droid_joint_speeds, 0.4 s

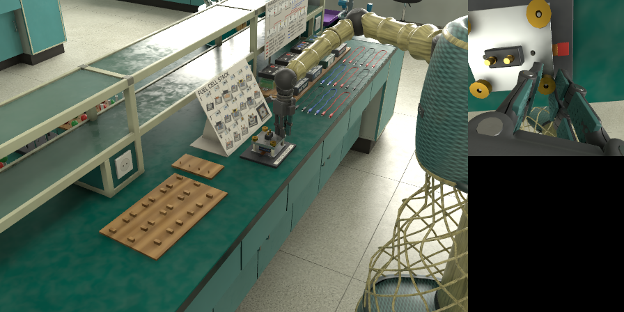R joints 84 64 78 116 80 76 -80, 634 -323 922, 0 0 -100, -73 -69 0, 21. Torso joints 766. Base. Camera 674 1483 1934, 8 -84 -53, -100 -9 0

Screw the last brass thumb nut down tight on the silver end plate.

[-0.02, 0.01, 0.04, 0.00, 0.01, 0.01, 1.89, 0.85, -0.008, 0.000, 0.000, 0.000]
